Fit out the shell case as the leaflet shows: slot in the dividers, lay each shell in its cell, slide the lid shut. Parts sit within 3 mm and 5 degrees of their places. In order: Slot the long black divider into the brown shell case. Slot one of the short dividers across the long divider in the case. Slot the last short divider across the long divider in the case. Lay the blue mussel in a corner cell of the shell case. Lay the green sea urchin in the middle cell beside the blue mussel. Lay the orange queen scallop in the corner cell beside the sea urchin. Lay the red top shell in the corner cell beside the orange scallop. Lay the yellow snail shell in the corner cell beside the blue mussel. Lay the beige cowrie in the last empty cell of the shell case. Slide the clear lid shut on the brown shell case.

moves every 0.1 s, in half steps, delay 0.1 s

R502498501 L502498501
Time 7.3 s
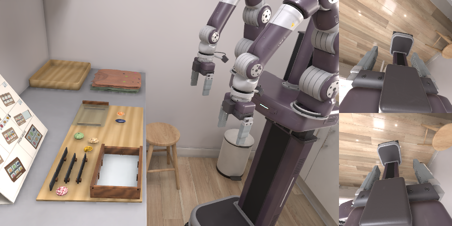C528 R546608508501600500460500592094e579493529 L563611427501600500460501592094e604499443

B503498497
B510494490
R499500502 B520489479
B529483469
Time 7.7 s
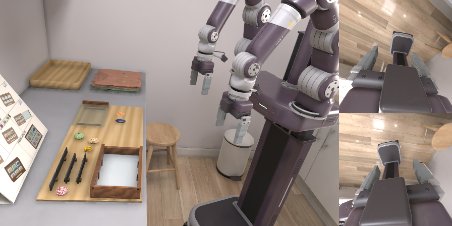C528 R544608510500600500462500593094e577493529 L560611428501600500462500592094e601499443

B538476460
B546471452
B551467445
B555465440
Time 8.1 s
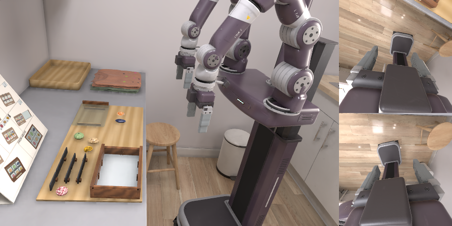C528 R525608524501600500474500597094e563493538 L531611441501600500474500596094e577499450

B557463438
B558463438
B557463439
B554466442
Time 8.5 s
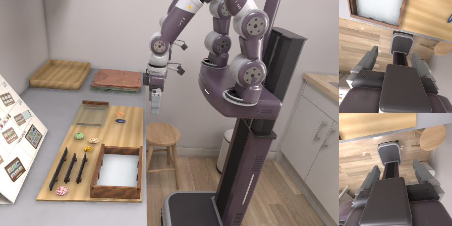C528 R502608548501600500491500600094e542493555 L493611466501600500491501600094e541499466

B549469447
B543473454
B535478463
B526484472
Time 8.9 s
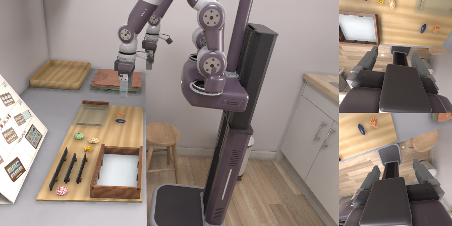C528 R487608572501600500506500600094e528493573 L466611491501600499506501600094e512499485

B516490482
hold
hold
R504496499500502500500 L503500490500502500460 B500500500
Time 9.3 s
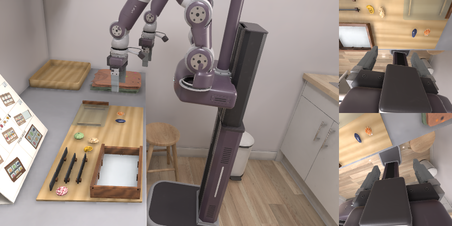C528 R483608579501600500511500599094e523493580 L459611500501600499510501599094e503499493

R503498530500514500500 L483510471500516500460
R499502566500528500500 L460520448500530500467
R507502593500540500500 L447528426500542500500
R518498606502548501500 L444532413499548502500
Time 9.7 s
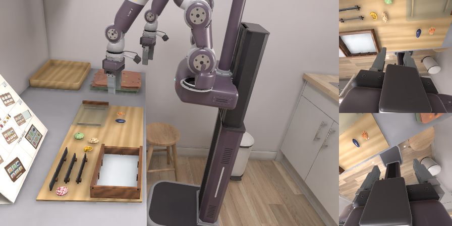C528 R484608587501600499524501597094e523493583 L454614492501600500525500597050e498501491

R533498610502552501500 L444534405499552504500
R544498609502552499500 L445534403499552504500
R553498605502552499500 L444538405499554504500
R558498600504552499500 L443544409498554501500
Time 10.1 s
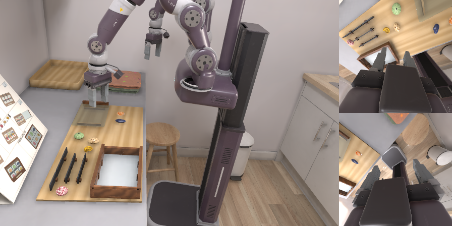C528 R490608609500600498557502582094e525493592 L443622472501600501558499581050e488509481

R569498593504552499500 L443550411498552501500
R575498586502550499500 L445552411497552503500
R569498568502542499500 L449556412497554503500
R556500548503532497500 L450562415497554503500
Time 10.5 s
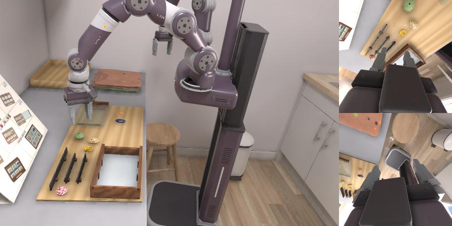C528 R503608628499600498583502556094e530493599 L431632454501600501584499554050e478522470

R533500525503518497500 L449566418499552504500
L452568421499550504500
R504498501 L458560433497544503500
L468546448497534503500
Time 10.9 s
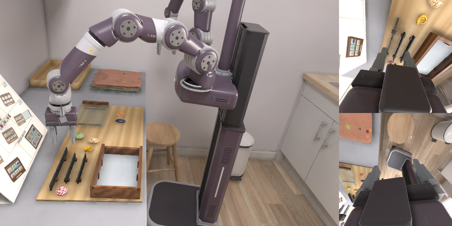C528 R508608632500600499588501547094e532493601 L422646437501600501598499520050e470540459

L485524471498520501500
hold
hold
hold
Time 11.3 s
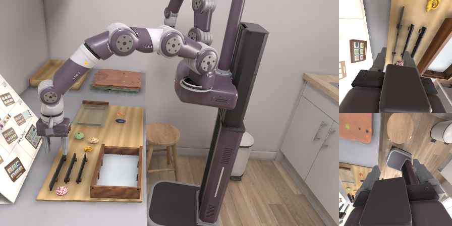C528 R509608632500600499588500547094e533493601 L419651432501600501600499508050e468550455

L500498500499500502500
hold
hold
R504498501
hold
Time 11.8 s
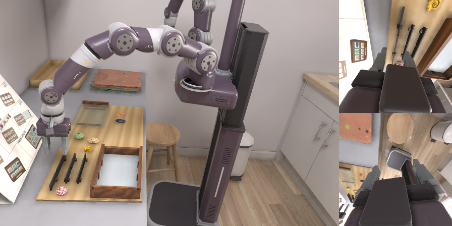C528 R509608632500600499588500547094e533493601 L418651432500600500600500508050e468550455

hold
hold
L504528501500500500464
L506558502
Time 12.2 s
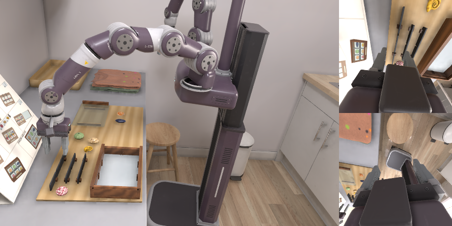C528 R509608632500600499588500547094e533493601 L418651432500600500600500508045e468550455

L506568502500498500500
L502556501
L504546501
L504540501
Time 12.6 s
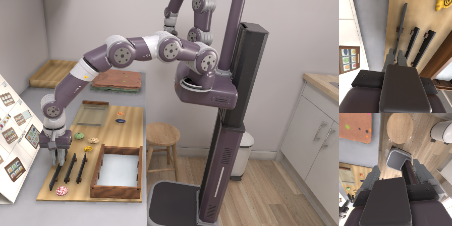C528 R509608632500600499588500547094e533493601 L419665432500600501600500508014e467560455

L502524501
hold
hold
hold
hold
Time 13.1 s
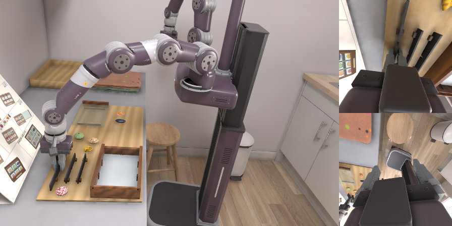C528 R509608632500600499588500547094e533493601 L419669432500600500600500508014e466565455

hold
L504496501
hold
hold
hold
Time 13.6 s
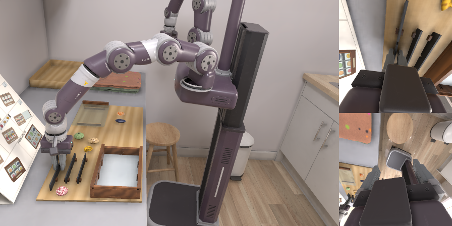C528 R509608632500600499588500547094e533493601 L419669432500600500600500508014e466565455

L502496501500500500486
hold
hold
hold
L502484501
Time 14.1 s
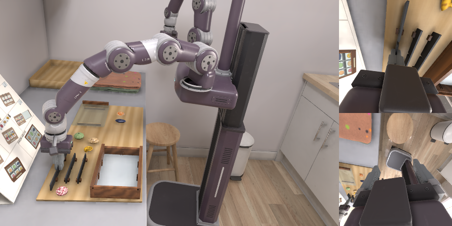C528 R509608632500600499588500547094e533493601 L419669432500600500600500508003e466564455

L504460501
L504438501
L504430501
L522438502
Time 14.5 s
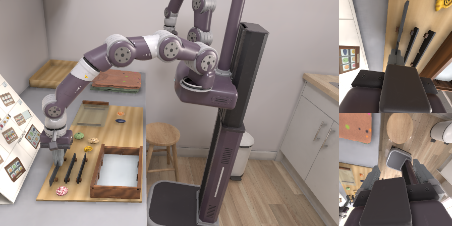C528 R509608632500600499588500547094e533493601 L419662432499600500600501508003e467558455

L554452500
L585466500
L603476500501502498500
L612486500
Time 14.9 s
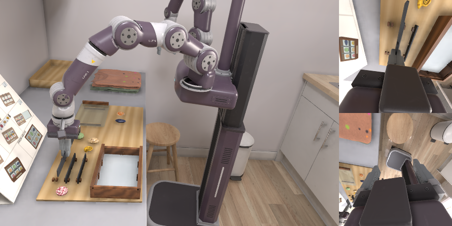C528 R509608632500600499588500547094e533493601 L429652432499600500600501508003e472543454

L614494501499502498500
L612500500
L609504502
L599506501
